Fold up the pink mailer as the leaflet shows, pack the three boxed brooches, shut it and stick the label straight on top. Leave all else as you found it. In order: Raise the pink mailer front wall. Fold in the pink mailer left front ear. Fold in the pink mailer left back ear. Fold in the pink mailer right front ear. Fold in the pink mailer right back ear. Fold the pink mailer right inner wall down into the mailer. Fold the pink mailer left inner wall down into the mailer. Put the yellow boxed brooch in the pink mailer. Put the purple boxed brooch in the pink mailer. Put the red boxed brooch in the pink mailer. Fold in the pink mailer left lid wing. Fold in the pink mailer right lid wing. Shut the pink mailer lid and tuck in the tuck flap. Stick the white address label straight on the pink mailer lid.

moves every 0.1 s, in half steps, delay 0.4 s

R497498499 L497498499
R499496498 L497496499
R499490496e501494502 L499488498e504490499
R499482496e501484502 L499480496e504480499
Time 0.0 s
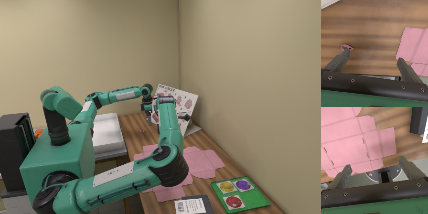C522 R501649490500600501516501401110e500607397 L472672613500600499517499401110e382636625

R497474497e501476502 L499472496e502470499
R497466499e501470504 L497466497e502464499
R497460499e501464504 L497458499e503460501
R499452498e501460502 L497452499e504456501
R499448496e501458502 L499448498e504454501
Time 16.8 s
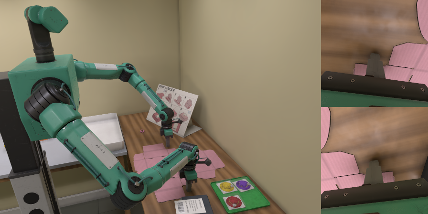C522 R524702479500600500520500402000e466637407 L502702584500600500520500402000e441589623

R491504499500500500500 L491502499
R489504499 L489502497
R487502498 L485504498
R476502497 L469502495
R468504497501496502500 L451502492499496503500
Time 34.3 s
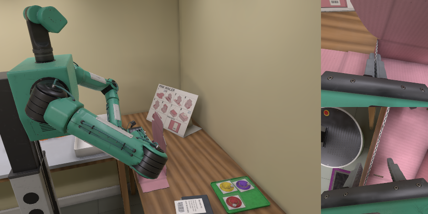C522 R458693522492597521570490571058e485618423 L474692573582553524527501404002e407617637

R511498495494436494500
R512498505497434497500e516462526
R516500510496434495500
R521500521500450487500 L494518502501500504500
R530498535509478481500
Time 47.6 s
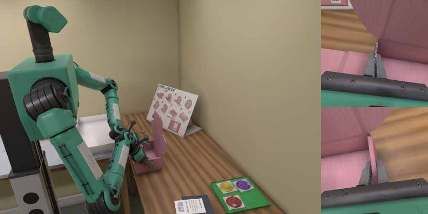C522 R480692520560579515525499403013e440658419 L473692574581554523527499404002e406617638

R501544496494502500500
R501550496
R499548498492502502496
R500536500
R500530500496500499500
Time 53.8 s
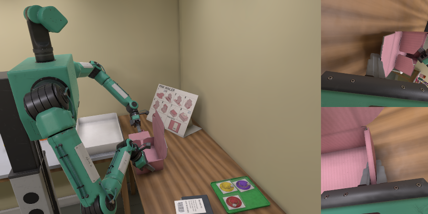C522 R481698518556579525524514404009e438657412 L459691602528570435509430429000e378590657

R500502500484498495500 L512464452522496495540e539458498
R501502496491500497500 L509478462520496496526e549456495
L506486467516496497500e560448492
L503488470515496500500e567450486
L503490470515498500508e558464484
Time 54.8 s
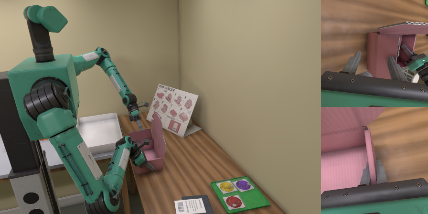C522 R481698519559579514525499403009e439658419 L464674582535582454508449414062e395568656

L510510464544486486500
L512516459551480482500
L511524461548476479500
L507532469537480478500
L502540480524488482500
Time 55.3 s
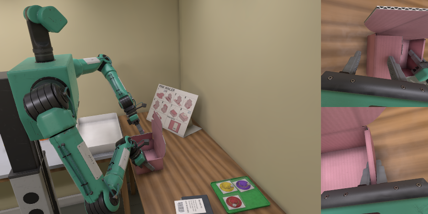C522 R481698519559579514525499403009e439658418 L466676575543588479513471405062e398579654

L500536492512496490474
L497520497505500496500
hold
L497502499
L497510499e505500496
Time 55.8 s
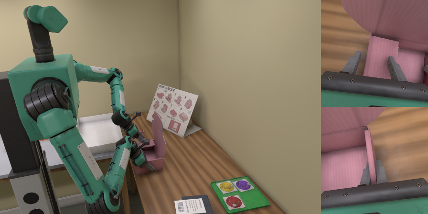C522 R481698519559580514525499403009e439658419 L468684568559579517527501404061e417602639

L497530499e506510492
L497546497e505520488
L497554497e502526487
L497544503
L495520512
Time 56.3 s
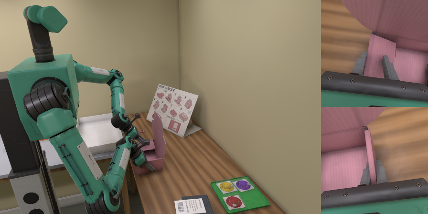C522 R481698518558580514525499403009e439658419 L468686568559578518527502404036e417602639

L495502516500500500471
R499500498
hold
hold
hold
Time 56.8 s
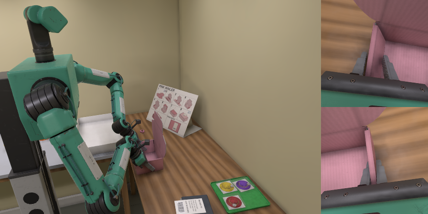C522 R481698519559580514525499403009e439658419 L468695569559579517527501404036e416606637

hold
L497500499
hold
hold
hold
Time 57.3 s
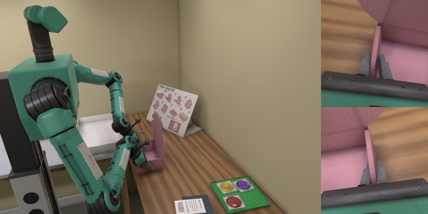C522 R481698519559580514525499403009e439658419 L467694570560579516526500404019e415606639

hold
hold
hold
hold
hold
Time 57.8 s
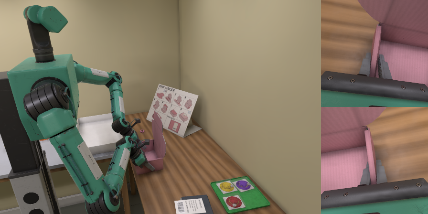C522 R481698519559580514525499403009e439658419 L467694571560579516527500404017e415606639

hold
hold
hold
hold
hold
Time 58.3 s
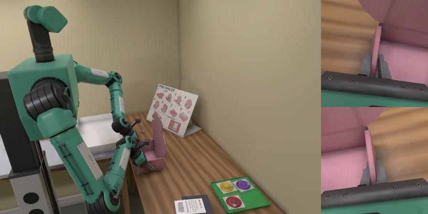C522 R481698519559580514525499403009e439658419 L467694571560579516527500404016e415606639

hold
hold
hold
hold
hold
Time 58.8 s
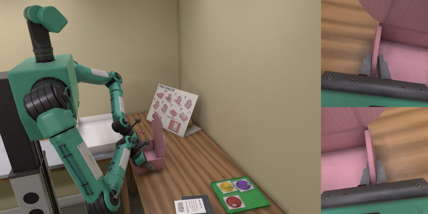C522 R481698519559580514525499403009e439658419 L467694571560579516527500404015e415606639

hold
hold
L498496494
L498492494
L498488494
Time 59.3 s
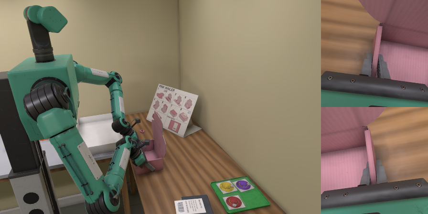C522 R481698519559580514525499403009e439658419 L467694571559579517527500404012e415605639

L500486494
L500488494501500502497
L500492494499500503497
L500494494498500501497
L500494494498500501497
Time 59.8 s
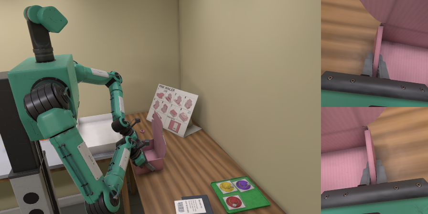C522 R481698519559580515525500403009e439658418 L467694571559578518527502404009e415605639

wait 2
L499496496498498501500
L497500497501498502500
L497512499e510504491
L499526496e509510489
L499530498501498502506e507514489
L497536499
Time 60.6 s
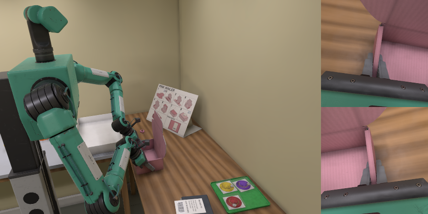C522 R481698519559580515525500403009e439658418 L467693571559578519527502404009e415605639

L497538499
L497532499
hold
hold
L500522500
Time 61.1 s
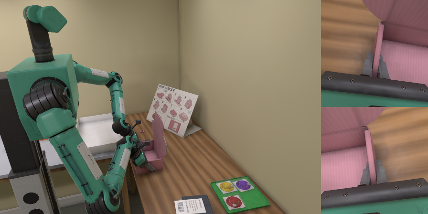C522 R480698518557581513525499403009e440658419 L467697571558579518526502404010e416606638

hold
L500522500503496495510
L500522500503496495504
hold
hold
L503518501506498492487
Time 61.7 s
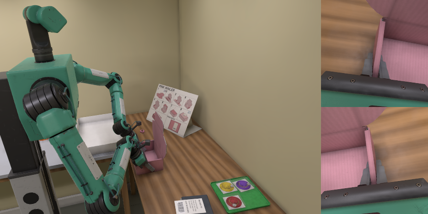C522 R480698518557581513525499403009e440658419 L467699571557580517526502404009e416607638

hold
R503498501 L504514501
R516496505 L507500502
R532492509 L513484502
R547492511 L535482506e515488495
